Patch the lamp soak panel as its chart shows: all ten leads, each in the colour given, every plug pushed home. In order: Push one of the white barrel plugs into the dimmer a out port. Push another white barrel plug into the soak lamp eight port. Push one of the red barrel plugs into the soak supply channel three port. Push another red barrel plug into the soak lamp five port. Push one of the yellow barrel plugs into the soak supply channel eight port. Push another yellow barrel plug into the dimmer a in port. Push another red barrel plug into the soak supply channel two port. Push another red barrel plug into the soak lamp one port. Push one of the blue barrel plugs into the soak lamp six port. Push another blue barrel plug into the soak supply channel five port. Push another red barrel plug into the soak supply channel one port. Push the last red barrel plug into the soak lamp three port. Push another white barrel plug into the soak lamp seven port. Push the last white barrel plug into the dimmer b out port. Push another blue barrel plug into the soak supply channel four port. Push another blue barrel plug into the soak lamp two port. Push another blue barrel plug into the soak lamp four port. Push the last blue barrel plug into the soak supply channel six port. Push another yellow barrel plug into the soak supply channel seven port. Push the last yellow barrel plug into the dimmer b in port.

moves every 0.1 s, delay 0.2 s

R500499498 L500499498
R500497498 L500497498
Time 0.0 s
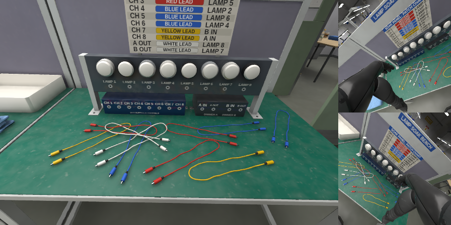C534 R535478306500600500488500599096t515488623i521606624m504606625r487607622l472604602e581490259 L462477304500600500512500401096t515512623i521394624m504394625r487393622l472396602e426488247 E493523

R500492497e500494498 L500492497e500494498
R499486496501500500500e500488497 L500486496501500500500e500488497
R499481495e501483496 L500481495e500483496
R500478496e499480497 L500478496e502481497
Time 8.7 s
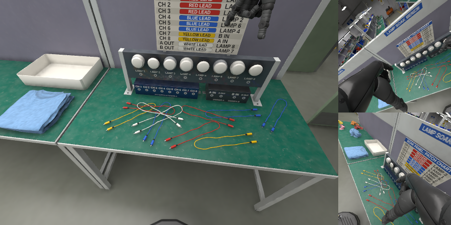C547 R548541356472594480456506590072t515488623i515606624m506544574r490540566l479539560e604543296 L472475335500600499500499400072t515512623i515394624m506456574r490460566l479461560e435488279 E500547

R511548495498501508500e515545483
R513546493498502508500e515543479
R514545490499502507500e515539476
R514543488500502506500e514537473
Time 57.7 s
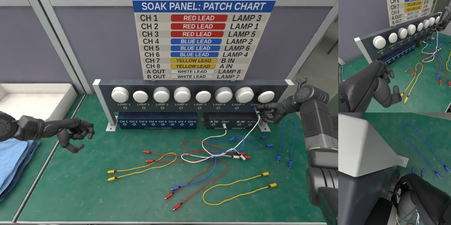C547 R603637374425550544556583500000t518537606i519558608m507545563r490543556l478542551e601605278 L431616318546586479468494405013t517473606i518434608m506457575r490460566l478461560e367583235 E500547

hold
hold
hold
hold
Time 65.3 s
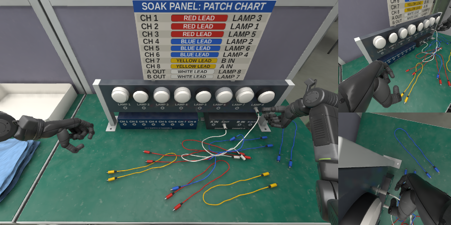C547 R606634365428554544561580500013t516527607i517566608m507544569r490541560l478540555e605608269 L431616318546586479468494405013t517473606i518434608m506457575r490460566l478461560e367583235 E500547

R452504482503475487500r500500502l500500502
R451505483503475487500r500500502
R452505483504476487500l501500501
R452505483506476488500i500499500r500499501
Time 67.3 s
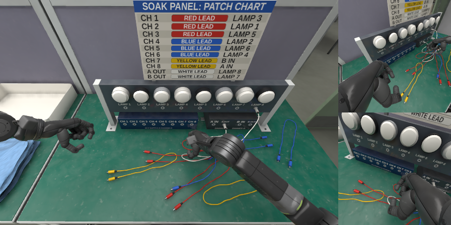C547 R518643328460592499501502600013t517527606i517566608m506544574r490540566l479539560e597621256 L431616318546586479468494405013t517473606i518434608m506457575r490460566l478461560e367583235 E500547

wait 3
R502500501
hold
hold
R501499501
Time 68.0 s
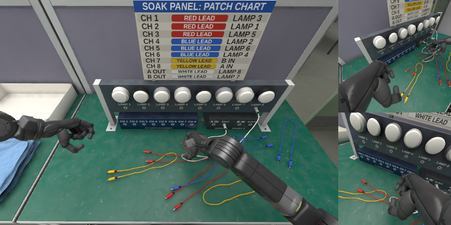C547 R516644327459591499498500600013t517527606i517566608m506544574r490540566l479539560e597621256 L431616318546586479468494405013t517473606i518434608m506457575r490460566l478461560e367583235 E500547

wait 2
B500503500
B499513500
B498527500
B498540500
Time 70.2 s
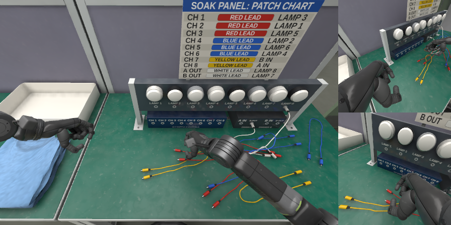C547 R517644328459591499498500600013t517527606i517566608m506544574r490540566l479539560e597621256 L431616318546586479468494405013t517473606i518434608m506457575r490460566l478461560e368583235 E500547

hold
R500508500
R500517500
R501528500
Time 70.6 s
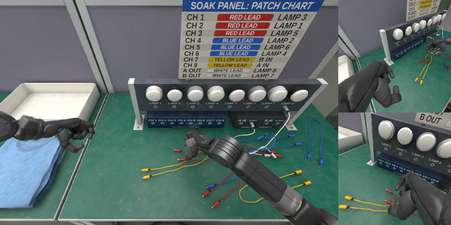C547 R516644328459591499498500600013t517527606i517566608m506544574r490540566l479539560e597621256 L431616318546586479468494405013t517473606i518434608m506457575r490460566l478461560e367583235 E500547

R501532500
R501533500
R501529500
R501525500
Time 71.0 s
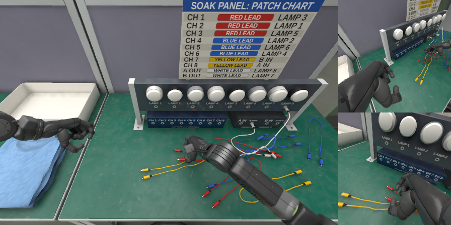C547 R516654328459591499498500600013t517527606i517566608m506544574r490540566l479539560e596623252 L431616318546586479468494405013t517473606i518434608m506457575r490460566l478461560e367583235 E500547

R501518500
R501510500
hold
hold
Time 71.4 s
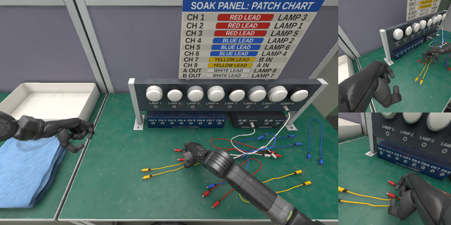C547 R516664328459591499498500600013t517527606i517566608m506544574r490540566l479539560e594625249 L431616318546586479468494405013t517473606i518434608m506457575r490460566l478461560e367583235 E500547

hold
hold
R501509504
R501517508500499500500
R501520508
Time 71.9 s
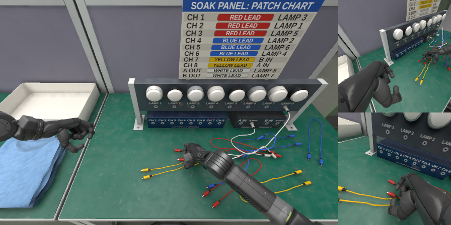C547 R516665328459591499498500600013t517527606i517566608m506544574r490540566l479539560e594625249 L431616318546586479468494405013t517473606i518434608m506457575r490460566l478461560e367583235 E500547

R501517506500499500500
R501514503
R501510501
R501505500
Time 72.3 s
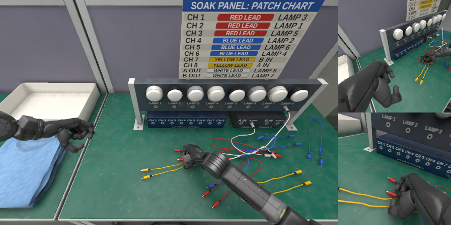C547 R516673330459591498497501600013t517527606i517566608m506544574r490540566l479539560e592626250 L431616318546586479468494405013t517473606i518434608m506457575r490460566l478461560e367583235 E500547

hold
Rt500500501
hold
Rt500502501i500498500
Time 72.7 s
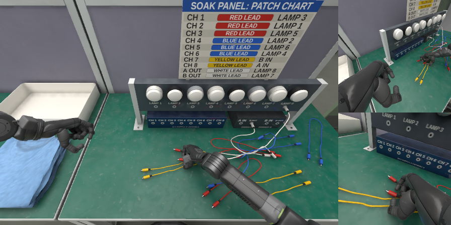C547 R516674331459591499497500600013t517527606i518566608m506544574r490540566l479539560e592626250 L431616318546586479468494405013t517473606i518434608m506457575r490460566l478461560e367583236 E500547

R502504499500500500500t500505500i500495500
hold
Ri501495500
Ri500495501
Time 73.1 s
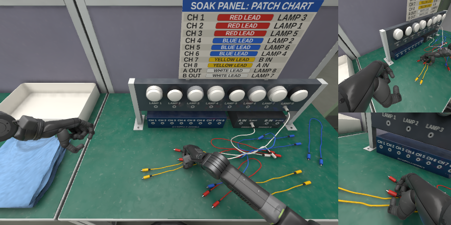C547 R516674331459591499496500600009t518530606i518563607m506544574r490540566l479539560e592626250 L431616318546586479468494405013t517473606i518434608m506457575r490460566l478461560e367583236 E500547

Rt499502501
Rt500503500i500501500
R501504499t500504500
hold
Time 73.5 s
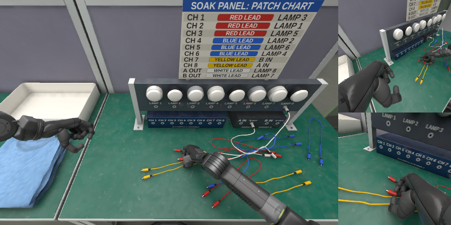C547 R516674331459591499496499600005t518532606i518559608m506544574r490540566l479539560e592626250 L431616318546586479468494405013t517473606i518434608m506457575r490460566l478461560e367583236 E500547

Rt499503501
Rt499503501
hold
hold
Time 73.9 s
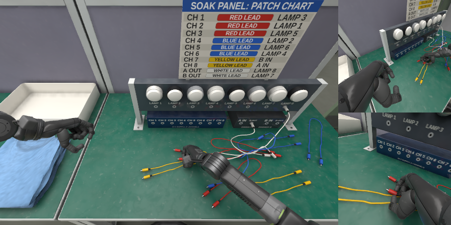C547 R516674331459591499496500600002t518535606i518561607m506544574r490540566l479539560e592626250 L431616318546586479468494405013t517473606i518434608m506457575r490460566l478461560e367583236 E500547

hold
Rt499502500
Rt499498500
Rt500505497i501493497m500500499r500500499l500500499
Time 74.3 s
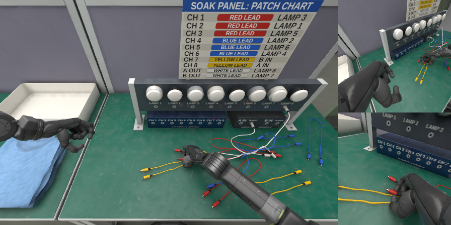C547 R516674331459591499496500600002t518536606i518561607m506544574r490540566l479539560e592626250 L431616318546586479468494405013t517473606i518434608m506457575r490460566l478461560e367583236 E500547

Rt501513493i502486493m500500497r500500497l500500497
R502502500t502519489i503482489l501500497
R502497500i504484491m500500497r500500497e503498503
R501491501499501500500m500500497r500500497l501501497
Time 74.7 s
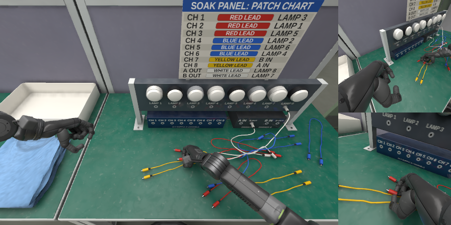C547 R516674331459591499496500600000t518537605i519558606m506544572r490540564l479539558e592626250 L431616318546586479468494405013t517473606i518434608m506457575r490460566l478461560e367583236 E500547

R500483502498503500500t502516491i503486493m500500497
R499476503496505500500t501512494i502489495m500500497r500500497l500500498
R498471506493511500500t501508497i502493497m500500497r500501497l500500498
R496469509489517501500t501508496i502492496m500500497l500500498
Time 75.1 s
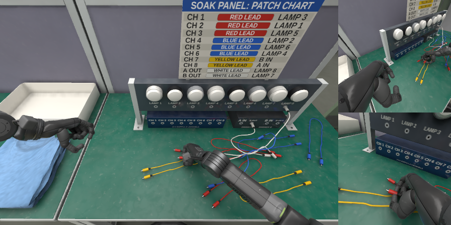C547 R516670331459591498499502600000t518537605i518558606m506544568r490540561l479540554e592625251 L431616318546586479468494405013t517473606i518434608m506457575r490460566l478461560e367583235 E500547

R494474510486521502500m500500497r500501497l500501498
R494480511485522503500t501511494i501490494
R494485511485523504500t502513492i502488493m500501498r500501498l500501499
R495488510485522505500t502512493i502489494l500501499e472501518
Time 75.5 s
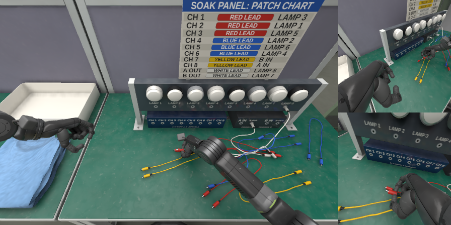C547 R514659334456590494523518596000t517537606i519559607m506544564r490541557l479540552e585627256 L431616318546586479468494405013t517473606i518434608m506457575r490460566l478461560e367583236 E500547

R495491510486522507500i500488493r499502499e474500516
R495493510487522508500t503508496i496493496m500501499l500501499e480498516
R494496510488522508500t503507497i497493497e489495518
R494498511488523509500e496492519
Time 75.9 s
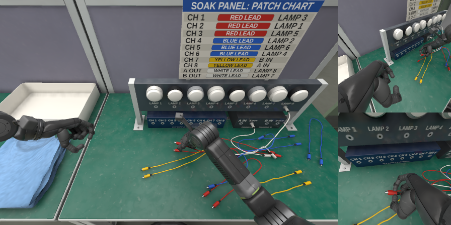C547 R511654338446584491548539578000t516538605i522558607m506545563r490543556l478541551e574628263 L431616318546586479468494405013t517473606i518434608m506457575r490460566l478461560e368583235 E500547

R494499511489522511500t502508496e499492517
R495500510490522512500e501492514
R495501510491522512500e500495509
R494503510492523513500e498497505
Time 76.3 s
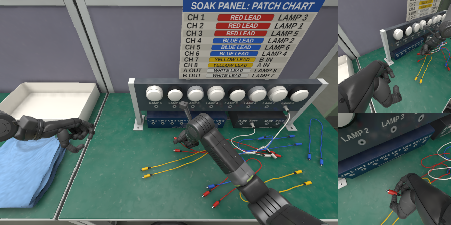C547 R508653343433574498563558552000t518537606i518559607m506546562r490543556l478542550e571626269 L431616318546586479468494405013t517473606i518434608m506457575r490460566l478461560e368583235 E500547

R494504510493523513500e497500501
R494505510494522514500e499501499
R494507510496522515500e498503497
R495510512497522515500e493505493
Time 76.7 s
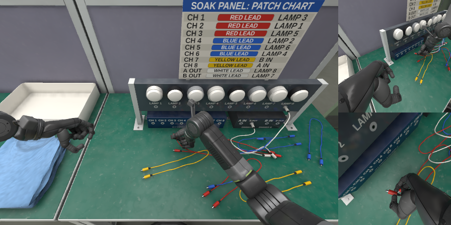C547 R505654347424564511564572528000t518537606i518559607m506546562r490543556l478542550e570625272 L431616318546586479468494405013t517473606i518434608m506457575r490460566l478461560e367583235 E500547

R495514517498521514500e486506493
R496518522499517511500
R497518522499511507500t501511495i502490495m500500501l500500501
R499514518500506504500t502513493i503488493
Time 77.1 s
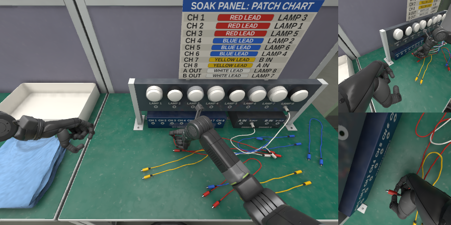C547 R502659355419547535551586504000t518537606i518559607m506546562r490543556l478542550e568626270 L431616318546586479468494405013t517473606i518434608m506457575r490460566l478461560e367583235 E500547

R501507510t502515492i503486492
R501502503t503516490i501484490
Rt503512493i499488493m500500499l501500499
Rt502508496i500492496
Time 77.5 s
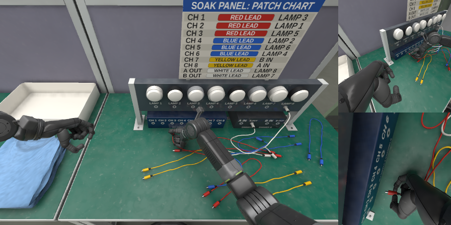C547 R501664361419543541547589500000t516538605i520558607m506546563r490543556l478542551e563626271 L431616318546586479468494405013t517473606i518434608m506457575r490460566l478461560e368583235 E500547

hold
Ri501492496
Rl500500501
hold
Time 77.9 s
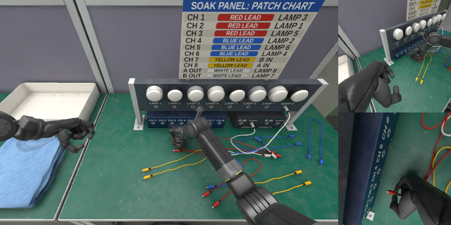C547 R501664361419543541547588500000t517537606i518559607m506546562r490543556l478542550e563626271 L431616318546586479468494405013t517473606i518434608m506457575r490460566l478461560e368583235 E500547

R500499499
hold
hold
hold
hold
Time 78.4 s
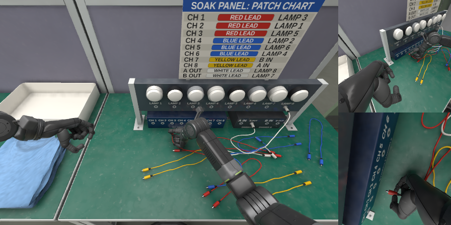C547 R501664361419543541547588500000t517537606i518559607m506545562r490543556l478542551e563626271 L431616318546586479468494405013t517473606i518434608m506457575r490460566l478461560e368583235 E500547

hold
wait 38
R501499501
R501498507496502500500
R501497514493504500500
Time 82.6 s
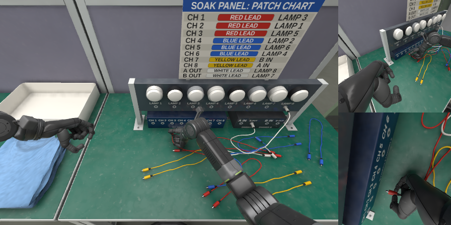C547 R501664361419543541547588500000t517537606i518559607m506545562r490543556l478542551e563626271 L431616318546586479468494405013t517473606i518434608m506457575r490460566l478461560e368583235 E500547

R501497518
R501499517498501500500
R501500513
R501499509
